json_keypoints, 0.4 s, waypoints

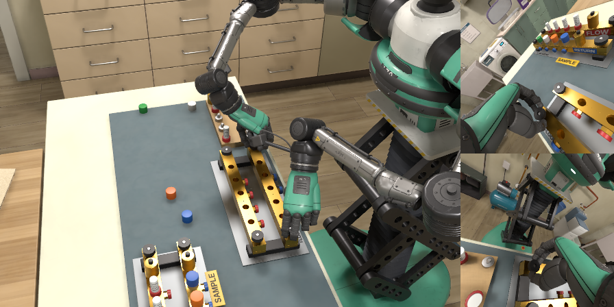R 405 -121 78, -1 0 -100, -88 47 1, 21, tips 15 30 124, 24 67 125, 7 64 126, -10 40 65, -21 39 59. L 438 177 77, 0 -1 -100, -49 -87 1, 23, tips 15 -25 125, 24 -63 126, 6 -63 126, -10 -40 66, -21 -39 59. Base. Camera 822 857 945, -26 -72 -65, -94 34 0
{"right": {"points": [406.3, -119.9, 198.1, 422.7, -130.0, 77.9, 386.8, -111.0, 78.3], "thumb": [15.0, 29.5, 124.0], "index": [23.6, 66.8, 125.3], "middle": [6.6, 63.6, 125.6], "ring": [-9.7, 40.2, 65.0], "little": [-21.2, 39.1, 58.6]}, "left": {"points": [437.6, 178.0, 197.2, 427.3, 158.4, 77.3, 448.0, 195.7, 77.0], "thumb": [15.4, -25.3, 124.8], "index": [24.0, -63.4, 125.7], "middle": [6.1, -62.7, 125.8], "ring": [-9.5, -39.8, 65.7], "little": [-21.4, -39.1, 59.2]}, "base": [0.0, 0.0, 0.000]}

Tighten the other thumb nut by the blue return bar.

{"right": {"points": [404.9, -120.9, 197.1, 409.6, -132.6, 77.2, 399.0, -111.0, 77.1], "thumb": [16.5, 44.1, 119.9], "index": [22.8, 59.2, 123.4], "middle": [5.5, 54.5, 122.3], "ring": [-9.7, 40.2, 60.9], "little": [-20.5, 39.5, 54.9]}, "left": {"points": [438.0, 177.3, 196.8, 426.1, 170.9, 76.9, 449.3, 181.8, 76.7], "thumb": [15.9, -38.0, 121.8], "index": [22.8, -55.8, 123.5], "middle": [6.1, -58.8, 123.8], "ring": [-9.5, -39.8, 61.9], "little": [-20.3, -39.6, 55.4]}, "base": [-0.2, 0.0, 0.000]}
